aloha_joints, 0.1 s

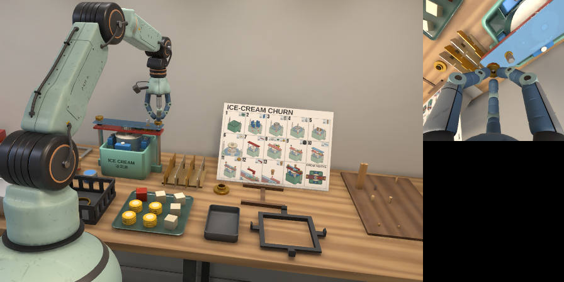R joints 20 33 72 3 67 -30, 545 -198 230, 0 0 -100, 99 16 0, 14, tips 0 -15 147, 13 7 147, -13 8 147. Torso joints 261. Base. Camera -735 -312 679, 92 -6 -39, -5 -100 5
[0.348, 0.579, 1.250, 0.054, 1.175, -0.525, 0.10, 0.000, -0.015, 0.147, 0.013, 0.007, 0.147, -0.013, 0.008, 0.147, 0.261, 0.000, 0.000, 0.000]

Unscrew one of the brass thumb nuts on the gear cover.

[0.349, 0.579, 1.250, 0.056, 1.175, -0.012, 0.09, 0.000, -0.014, 0.147, 0.013, 0.007, 0.146, -0.013, 0.008, 0.147, 0.261, 0.000, 0.000, 0.000]
